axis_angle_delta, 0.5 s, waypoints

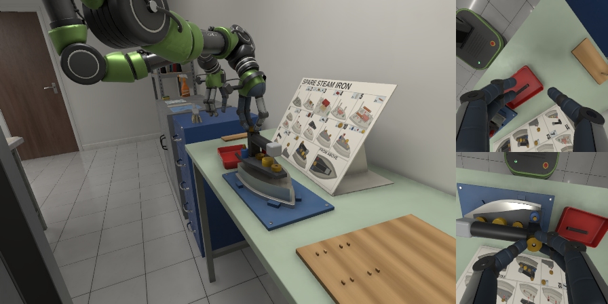R 531 55 166, 0 0 -100, -21 98 0, 12, tips 0 -15 144, 12 12 146, -12 17 147. L 516 320 175, 1 0 -100, 79 61 1, 50, tips 0 34 145, 12 -33 146, -12 -33 146. Base. Camera 235 -558 344, 31 89 -35, 93 -35 -8

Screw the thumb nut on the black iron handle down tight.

right position: 0.2 0.0 0.1; rotation: -0.01 0.01 -1.00 7.0; gripper: 0.0; thumb: 0.0 3.1 -1.8; index: 0.0 -2.4 -1.2; middle: 0.0 -3.3 -1.8
left position: 0.0 0.0 0.0; gripper: 5.0; thumb: 0.0 0.0 0.0; index: 0.0 0.0 0.0; middle: 0.0 0.0 0.0
base: 0.0 0.0 0.0
